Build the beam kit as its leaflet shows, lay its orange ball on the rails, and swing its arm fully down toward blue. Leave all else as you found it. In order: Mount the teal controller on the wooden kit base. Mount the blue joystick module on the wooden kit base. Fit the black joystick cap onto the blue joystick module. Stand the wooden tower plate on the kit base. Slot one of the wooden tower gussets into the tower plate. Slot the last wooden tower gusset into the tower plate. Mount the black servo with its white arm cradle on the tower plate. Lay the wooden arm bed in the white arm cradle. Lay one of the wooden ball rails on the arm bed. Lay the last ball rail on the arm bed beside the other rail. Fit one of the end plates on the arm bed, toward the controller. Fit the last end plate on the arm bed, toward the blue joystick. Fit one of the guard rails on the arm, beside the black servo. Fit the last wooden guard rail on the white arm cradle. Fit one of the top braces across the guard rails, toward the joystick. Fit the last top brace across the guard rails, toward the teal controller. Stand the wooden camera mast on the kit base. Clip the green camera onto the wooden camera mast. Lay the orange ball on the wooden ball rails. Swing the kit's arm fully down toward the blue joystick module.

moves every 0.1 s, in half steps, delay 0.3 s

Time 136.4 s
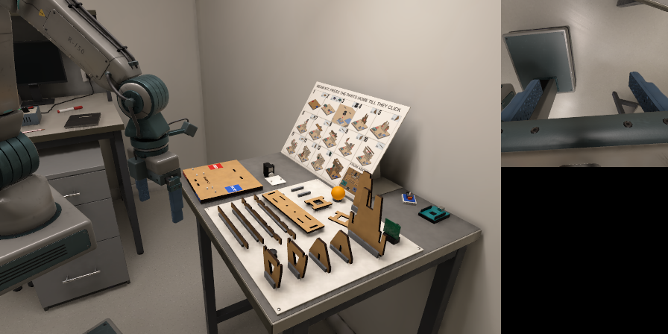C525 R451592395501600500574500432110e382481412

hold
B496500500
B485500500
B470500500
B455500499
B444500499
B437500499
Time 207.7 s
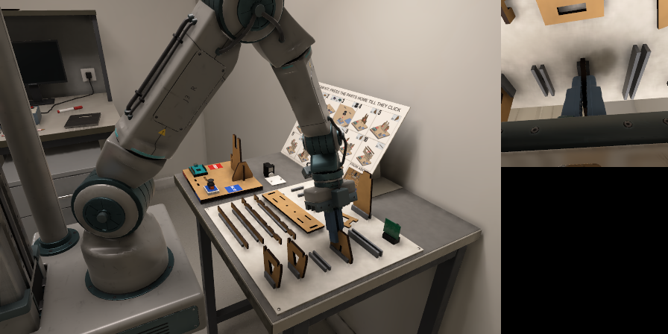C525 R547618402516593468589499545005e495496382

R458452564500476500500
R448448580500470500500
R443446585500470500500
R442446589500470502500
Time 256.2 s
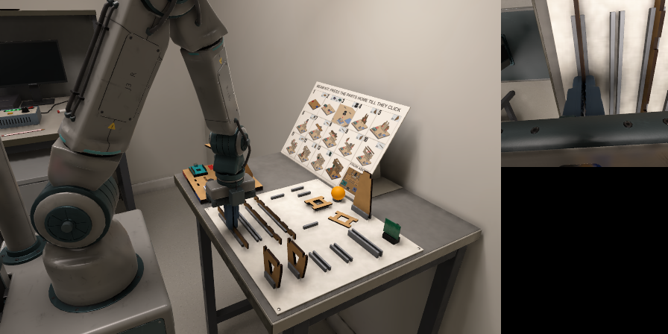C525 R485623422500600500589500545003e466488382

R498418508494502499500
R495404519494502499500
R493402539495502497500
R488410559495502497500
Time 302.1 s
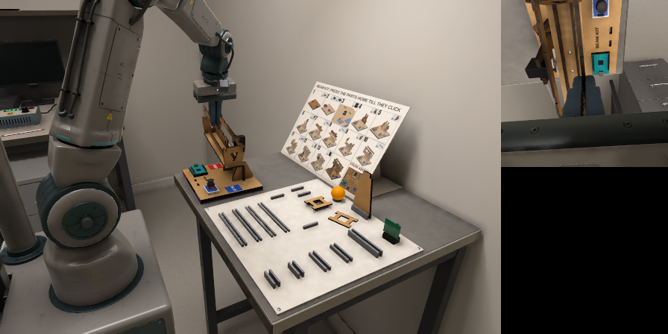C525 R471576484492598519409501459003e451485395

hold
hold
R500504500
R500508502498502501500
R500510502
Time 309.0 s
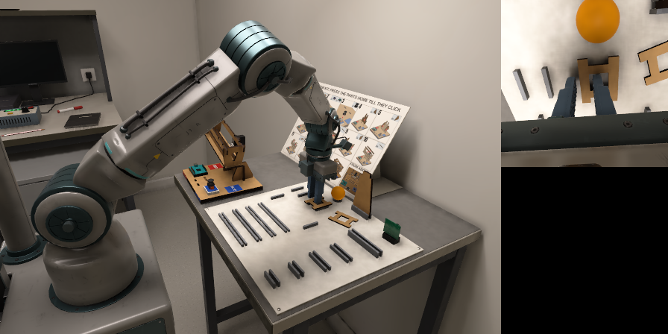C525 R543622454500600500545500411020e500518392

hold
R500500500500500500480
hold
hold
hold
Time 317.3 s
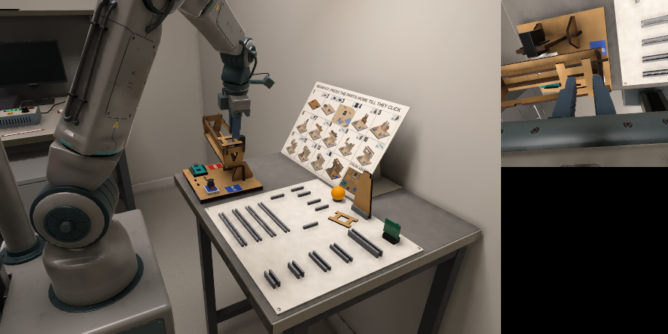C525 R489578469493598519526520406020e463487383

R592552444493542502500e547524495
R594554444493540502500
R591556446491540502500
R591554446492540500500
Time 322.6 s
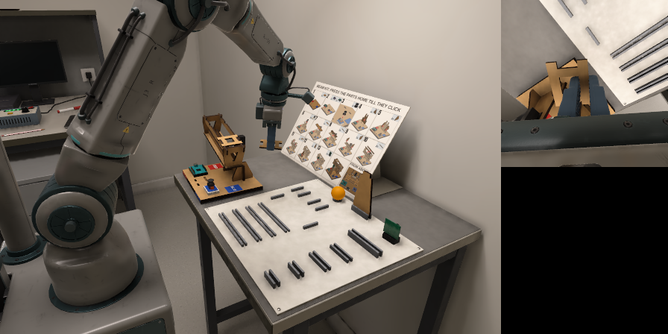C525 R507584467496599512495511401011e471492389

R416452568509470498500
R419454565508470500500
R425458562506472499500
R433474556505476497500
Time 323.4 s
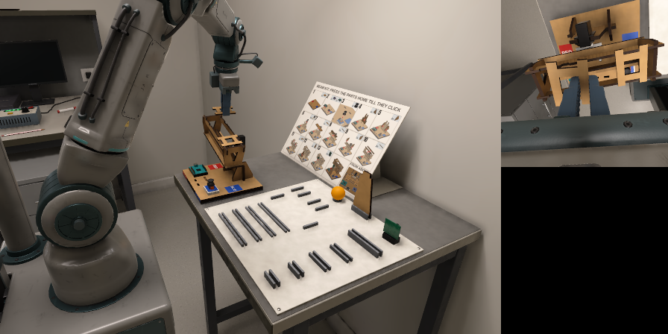C525 R476569492493598518533519408011e464491398

R494530509
R497518503
hold
hold
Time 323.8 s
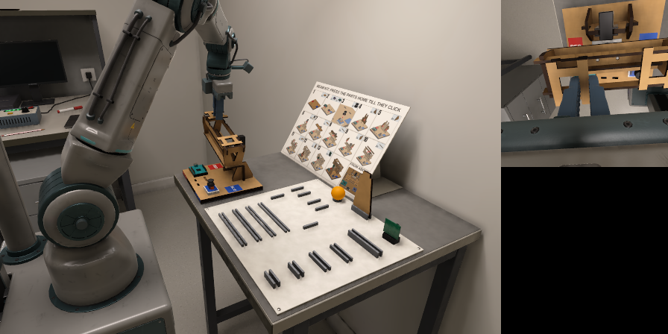C525 R472575496492598519540521411011e467493401

R500500498
hold
hold
hold
hold
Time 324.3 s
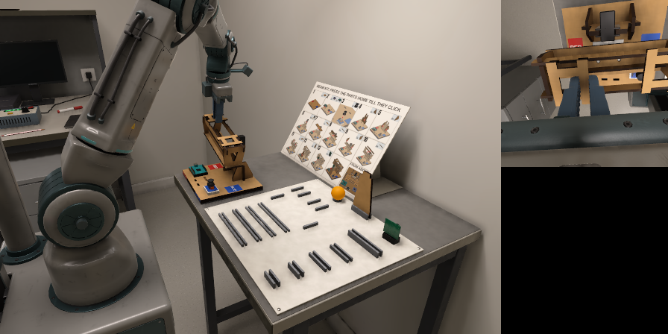C525 R472576496492598519540521411011e467494401

hold
R502500499
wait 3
R500502502
R500506502
R500510502
R500510502
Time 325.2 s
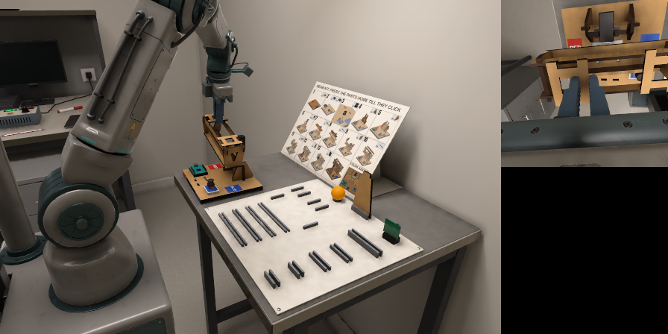C525 R472576496492598519540521411011e467494401

R500510502
R500508502
R499508504497500497500
R497506505493500494500
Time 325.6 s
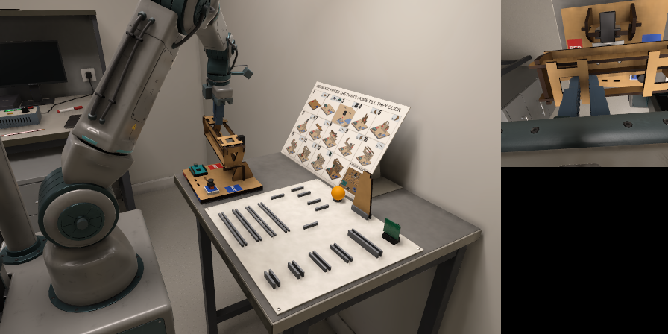C525 R472578497492598519540521411011e468494402

R496506509487500493500
R496506509481500491500
R495508511478500491500
R493508513476500490500
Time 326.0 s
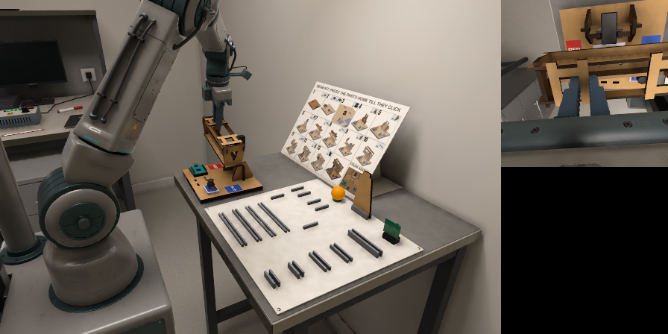C525 R472579498495599515540516410011e467496405

R493510513476500488500
R495510513478500489500
R495510511478500489500
R496510509480500491500
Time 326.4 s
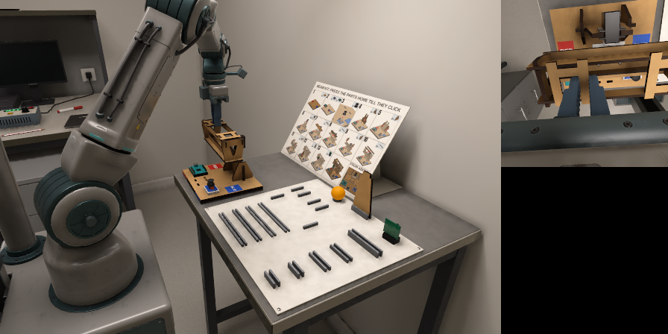C525 R470581500501600499541498409011e465500416

R496508507483500492500
R499506506487500495500
hold
R500502502
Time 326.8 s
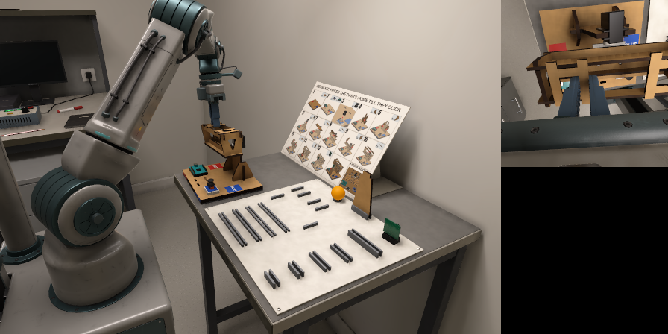C525 R470583502508599485540483410011e463506425

hold
hold
hold
R500500500500500500515
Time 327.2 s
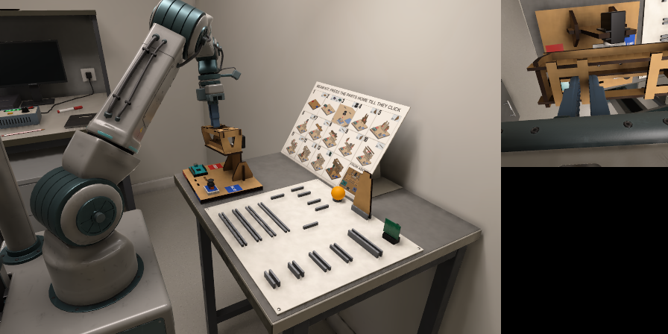C525 R469583503509598482540480411011e462508428

hold
hold
hold
R500494500
R500488502
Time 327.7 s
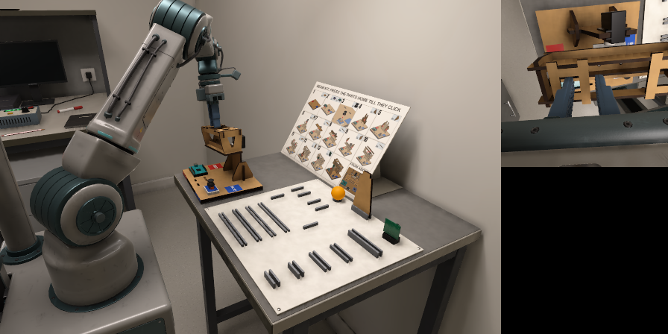C525 R469583503509598482540480411026e462508428

R496488509
R488498524
R488508526
R492512517
R500512502
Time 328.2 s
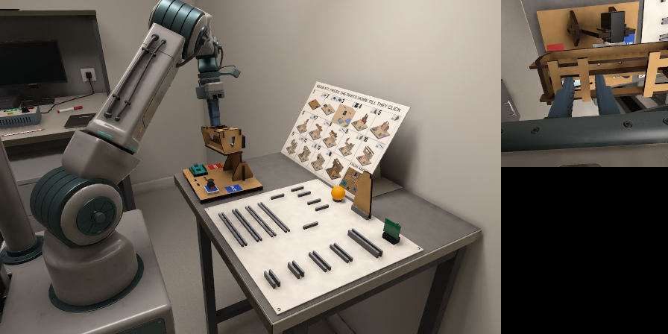C525 R469582504509598482540480411026e462509429

R503512497
R503514497
R503518495
R503520495
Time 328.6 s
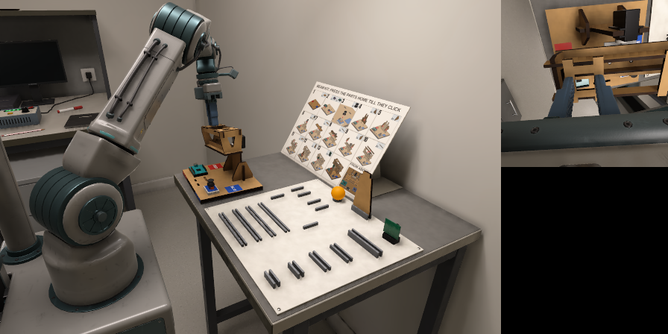C525 R467583507509598482540480411026e461510431

hold
R505516495
R505512497
R503506497
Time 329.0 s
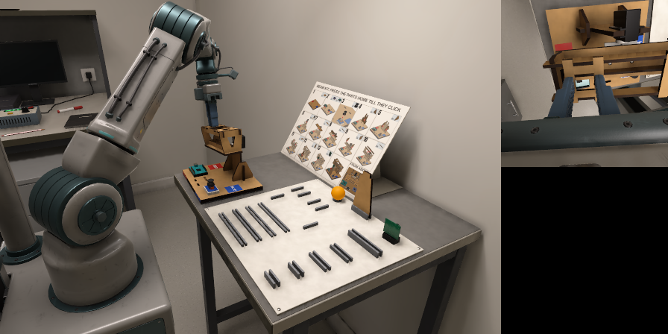C525 R467584507509598482540480411026e461510431

R502502499
R502500499
hold
R502500499
R500500500
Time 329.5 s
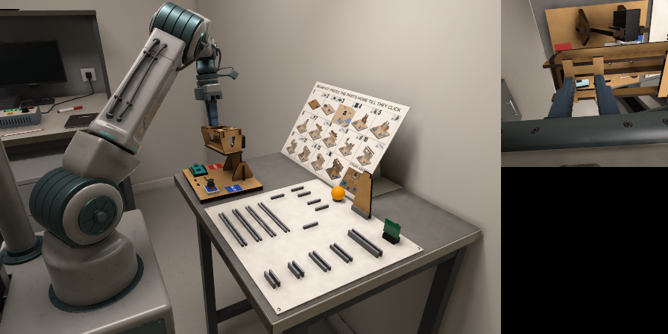C525 R467584507509598482540480411026e461510431

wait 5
R498500500
hold
hold
hold
R501484502500504500492e504502499
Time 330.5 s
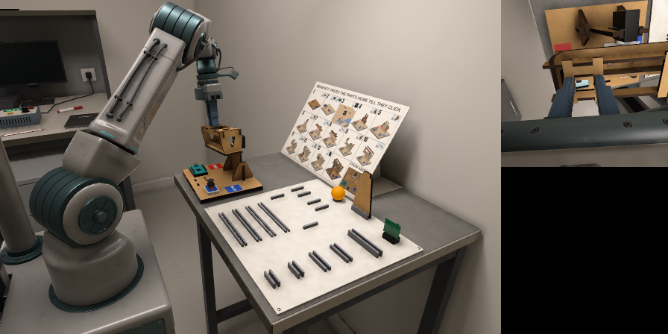C525 R467584507509598482540480411026e461510431

R504468501500508498500
R523456491502518499500
R545456476503526497500
R572474456503532497500
R588494441503536497500
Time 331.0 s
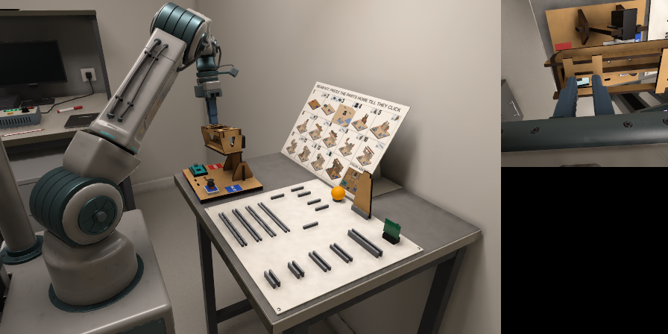C525 R468580507509598481536480409018e461509430

R601508431503540497500
R601510431503540497500
R601510431505538495500e532486450
R598510435505538495500
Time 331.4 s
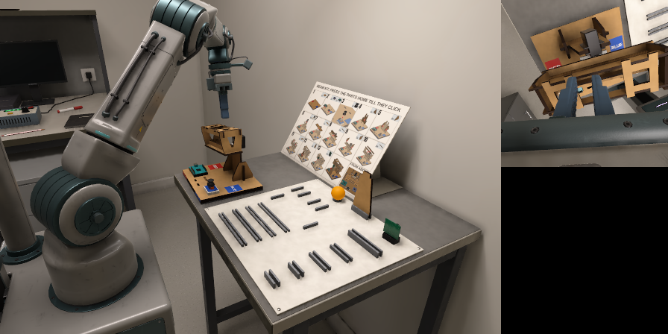C525 R483576498507598482514481403018e466504421

R600510433505538497500
R598510433505540497500
R598510433505540497500
R600510433505538497500
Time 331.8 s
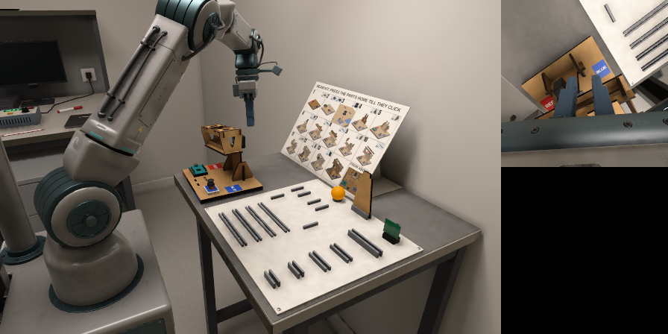C525 R503578484505599484487484402018e472502412

R600510433507538498500
R600510433507538498500
R600510433507540496500e538512468
R600510433507540496500e542518469
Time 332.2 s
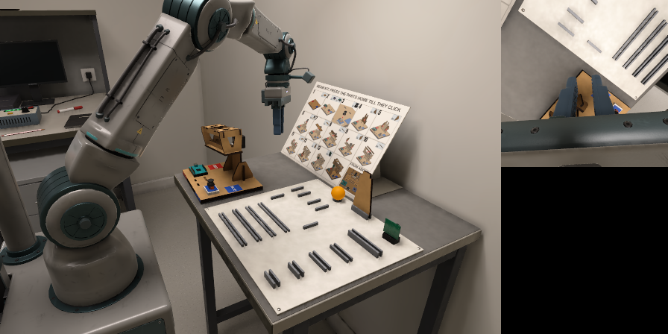C525 R523580471502599486461488409018e477502405

R600510435507538498500
R598510435507538498500
R595510438507536498500
R590510441509534498500
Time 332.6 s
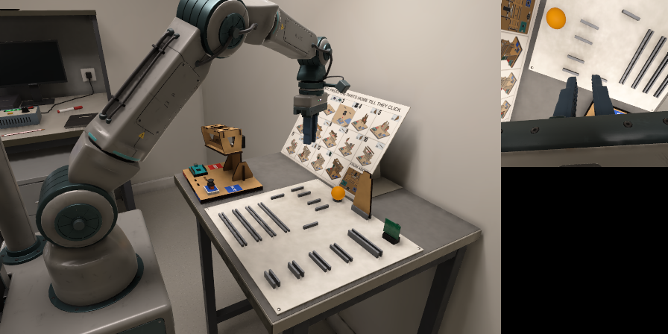C525 R543582458501600491437494423018e485506399

R581508445509530498500
R571510453507528498500
R553518465504522499500
R538528478504518499500
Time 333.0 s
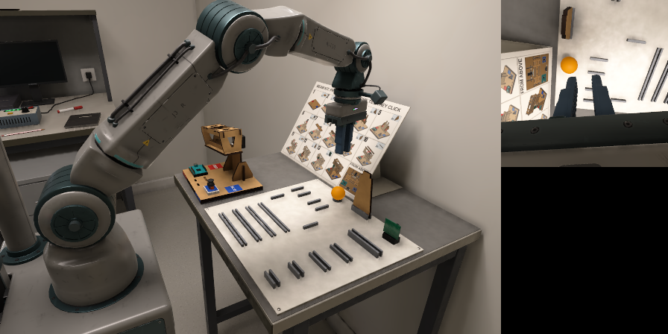C525 R562584446500600496420498440018e493512395

R520532486502512499500
R508528494502508499500
R500516500
hold
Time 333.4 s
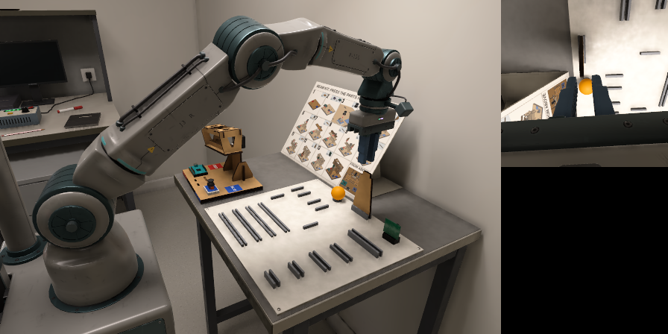C525 R572588439500600500412500453018e498517394

hold
hold
R500512500
R500528500
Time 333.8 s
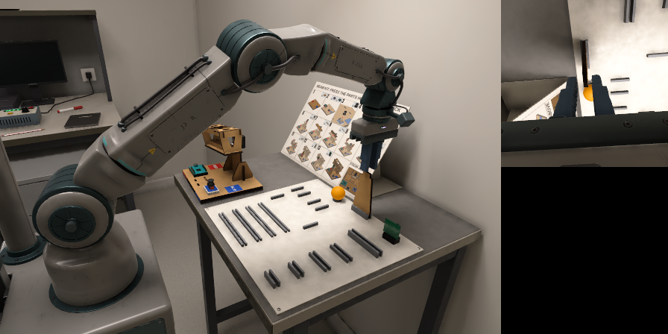C525 R572591439501600500411501455018e498517393

R498540500
R500540500
R498532500
R500522500
R500510500
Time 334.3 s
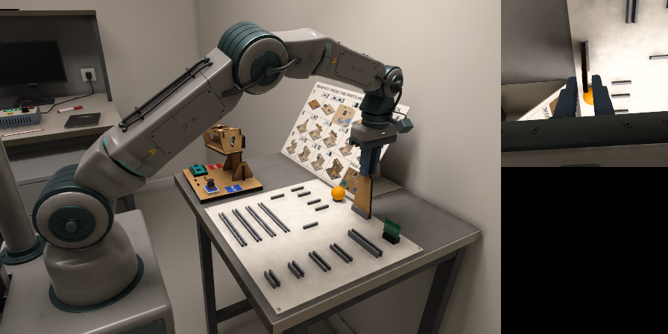C525 R572596439501600500411501455018e499518394

R500504500
hold
hold
R500500500500502500482
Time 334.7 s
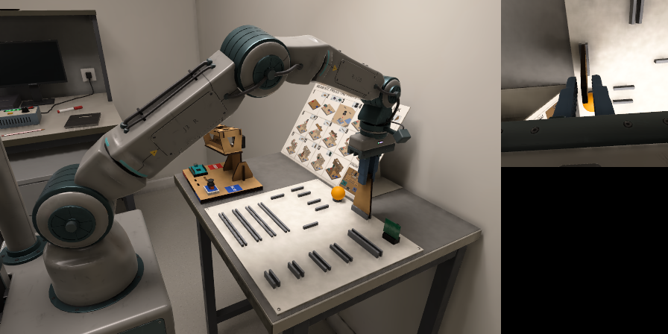C525 R572600439501600500411501455018e499519394

hold
R500500500500500500500
hold
hold
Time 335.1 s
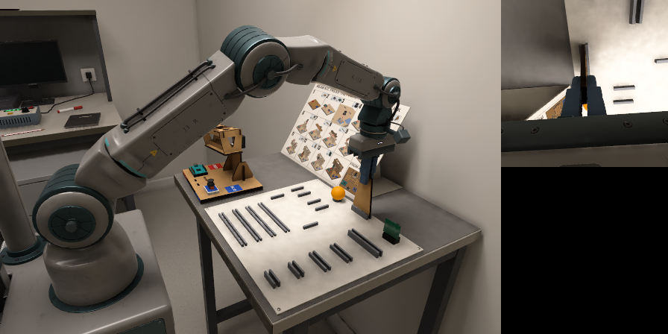C525 R572600439501600500411501455005e499519394

hold
R500496500e502500492
R500484500
R500464500
R494440501
R485420505
R464412512
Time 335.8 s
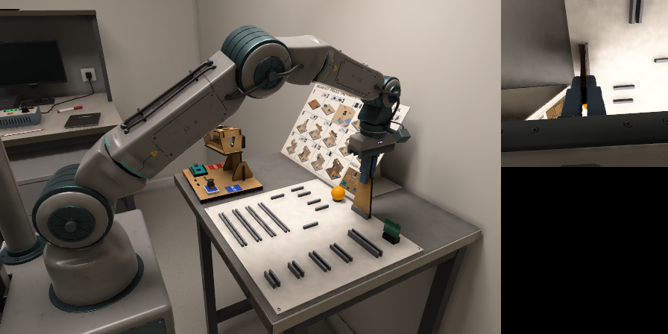C525 R572599439501600500411501455005e499518393

R441412523
R416426531500502500500
R403438535
R399448536
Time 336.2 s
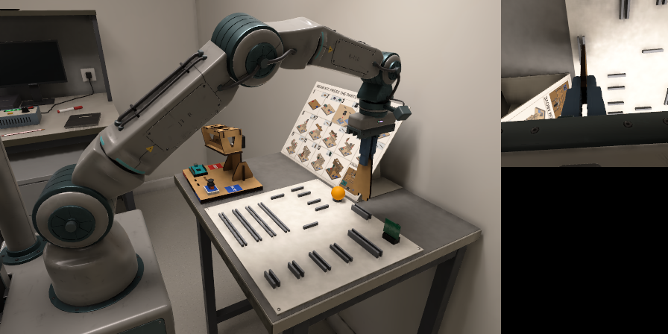C525 R567583440501600501411501455005e492510393

R397452537
R397452537e438454493
R397452537
R399450537
